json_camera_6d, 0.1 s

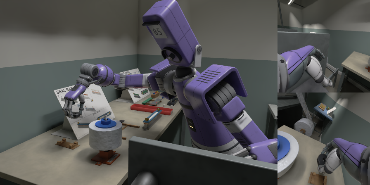R -300 100 1056, -3 97 23, -59 16 -79, 40, tips 16 20 124, 24 75 125, 6 75 125, -10 42 56. L 251 198 601, -58 60 55, 74 12 66, 81, tips 15 1 124, 24 -95 126, 6 -95 125, -10 -40 66. Base. Camera 533, 2 -97 -22
{"right": {"position": [-0.300, 0.100, 1.056], "rotation": [0.804, 0.161, -0.573, -0.594, 0.162, -0.788], "gripper": 0.040, "thumb": [0.016, 0.020, 0.124], "index": [0.024, 0.075, 0.125], "middle": [0.006, 0.075, 0.125], "ring": [-0.010, 0.042, 0.056]}, "left": {"position": [0.251, 0.198, 0.601], "rotation": [-0.326, -0.795, 0.512, 0.743, 0.119, 0.659], "gripper": 0.081, "thumb": [0.015, 0.001, 0.124], "index": [0.024, -0.095, 0.126], "middle": [0.006, -0.095, 0.125], "ring": [-0.010, -0.040, 0.066]}, "base": [0.000, 0.000, 0.000]}

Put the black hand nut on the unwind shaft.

{"right": {"position": [-0.246, 0.080, 1.030], "rotation": [0.933, 0.106, -0.343, -0.358, 0.202, -0.912], "gripper": 0.026, "thumb": [0.016, 0.040, 0.119], "index": [0.023, 0.064, 0.123], "middle": [0.006, 0.065, 0.122], "ring": [-0.010, 0.042, 0.056]}, "left": {"position": [0.251, 0.198, 0.600], "rotation": [-0.326, -0.794, 0.512, 0.743, 0.120, 0.659], "gripper": 0.081, "thumb": [0.015, 0.001, 0.124], "index": [0.024, -0.095, 0.126], "middle": [0.006, -0.095, 0.125], "ring": [-0.010, -0.040, 0.066]}, "base": [0.000, 0.000, 0.000]}
